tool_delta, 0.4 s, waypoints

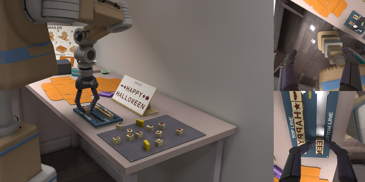R -204 487 1202, 0 100 0, -82 0 -57, 16, tips 0 -16 146, 0 17 146. L -520 147 1274, 0 100 0, 90 0 -44, 126, tips 0 75 146, 0 -74 147. Base. Camera 515, 0 32 95, 100 -1 0

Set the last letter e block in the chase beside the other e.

R499500497500500500510t500492500i500507500 L500499500500500500500 B500500500
